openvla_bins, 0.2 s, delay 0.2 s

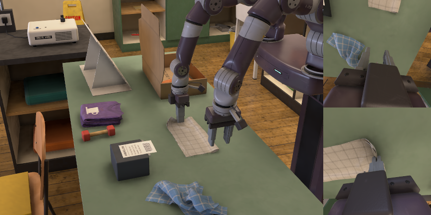R 77 47 1623, 3 91 42, -27 -40 88, 2. L 179 100 1224, -2 78 63, 96 -15 22, 41. Base. Camera 815, -1 -89 -47

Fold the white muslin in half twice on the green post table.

130 121 120 132 127 128 11 128 128 128 128 128 128 111 128 128 128
